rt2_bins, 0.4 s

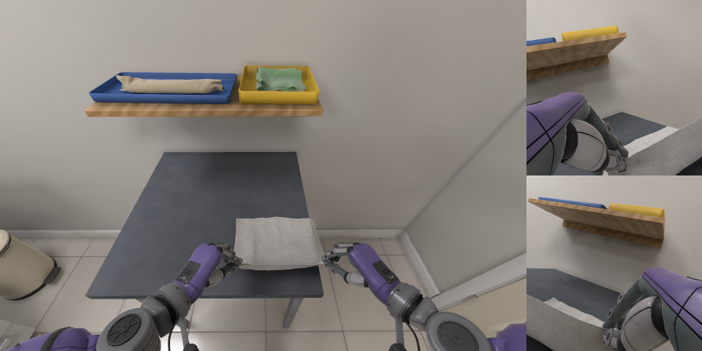R 360 -155 85, 38 49 -78, 84 17 51, 0, tips 17 43 123, 22 54 125, 4 49 125, -12 47 122. L 360 67 84, 38 -49 -79, -85 16 -51, 0, tips 16 -42 126, 23 -51 126, 4 -49 126, -13 -47 122. Base. Head 0 45. Camera 166 0 561, 71 0 -70, 0 -100 0

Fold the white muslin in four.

0 139 128 135 131 150 123 255 128 128 128 128 128 128 128 128 128 128 128 128 140 128 135 124 149 132 255 128 128 128 128 128 128 128 128 128 128 128 128 128 128 128 128 128
